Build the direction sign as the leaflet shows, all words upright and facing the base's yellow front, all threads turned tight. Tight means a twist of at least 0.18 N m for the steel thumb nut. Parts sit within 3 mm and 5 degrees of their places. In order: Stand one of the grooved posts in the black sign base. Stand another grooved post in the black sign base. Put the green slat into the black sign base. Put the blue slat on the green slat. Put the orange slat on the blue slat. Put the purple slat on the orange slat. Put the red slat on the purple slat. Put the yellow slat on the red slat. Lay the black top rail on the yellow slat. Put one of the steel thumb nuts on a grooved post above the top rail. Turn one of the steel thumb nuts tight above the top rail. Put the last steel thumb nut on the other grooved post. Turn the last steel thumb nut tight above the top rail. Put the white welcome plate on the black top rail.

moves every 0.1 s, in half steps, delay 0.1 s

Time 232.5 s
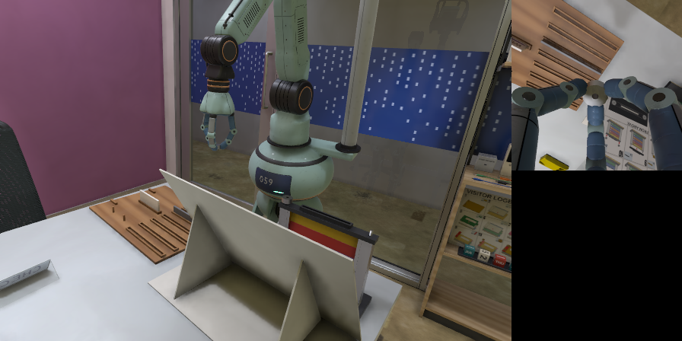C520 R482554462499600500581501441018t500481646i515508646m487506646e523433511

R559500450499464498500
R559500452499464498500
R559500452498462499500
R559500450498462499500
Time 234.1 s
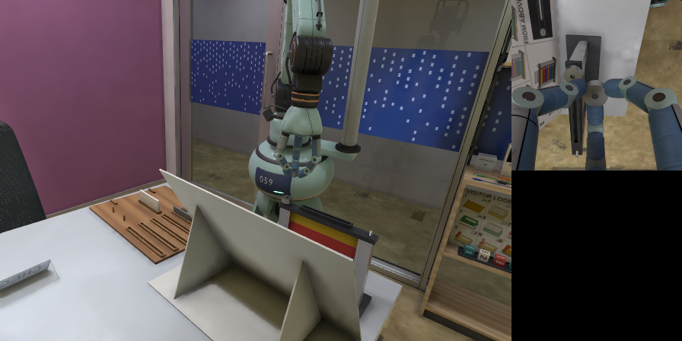C520 R533554418500600500587500549018t500481646i515508646m487506646e531441487

R559500450499462498500
R559500450499464498500
R559500450499464498500t500521488i484484488m514486489
R559500450498462499500
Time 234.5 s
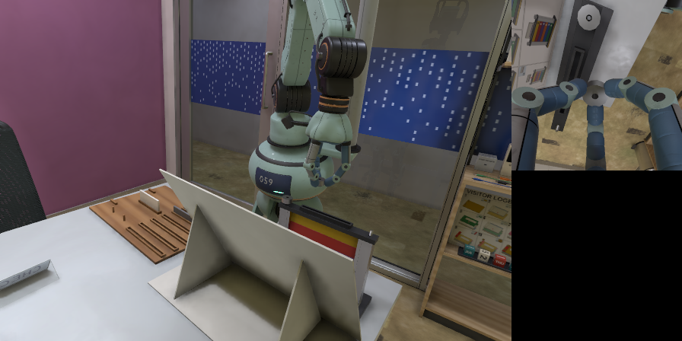C520 R546554408500600501570500571018t500481646i515508646m487506646e536446478

R559500452498462499500
R557500453500464500500
R555502453500464500500
R550504457499462498500
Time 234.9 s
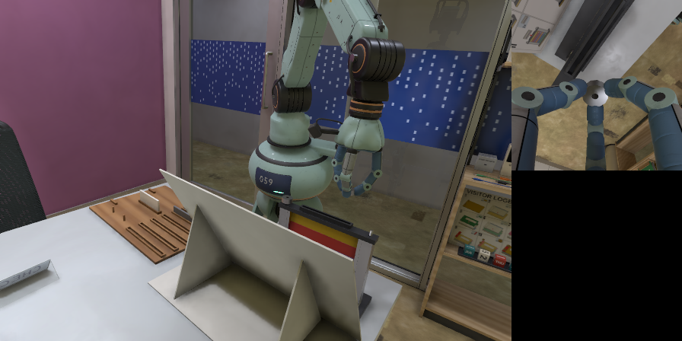C520 R559554397499600501548500588018t500481646i515508646m487506645e542452470

R547506462499462498500
R544514465498464499500
R542524465498468501500
R527530478500474500500t500522488m513486490
